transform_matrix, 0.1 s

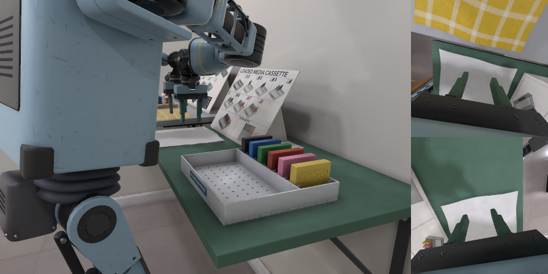R 399 125 97, -1 1 -100, -91 41 1, 50. L 491 312 93, 0 -1 -100, 91 -42 0, 50. Base. Camera -276 -643 308, 67 69 -27, 71 -70 -1
right matrix: -0.414 -0.910 -0.009 0.399 -0.910 0.414 0.009 0.125 -0.005 0.012 -1.000 0.097; gripper: 0.050
left matrix: 0.417 0.909 -0.001 0.491 0.909 -0.417 -0.008 0.312 -0.008 0.002 -1.000 0.093; gripper: 0.050
base: 0.000 0.000 0.000

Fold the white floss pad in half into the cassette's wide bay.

right matrix: -0.422 -0.907 -0.009 0.401 -0.907 0.422 0.009 0.125 -0.004 0.012 -1.000 0.060
left matrix: 0.418 0.908 0.000 0.494 0.908 -0.418 -0.007 0.313 -0.006 0.003 -1.000 0.058
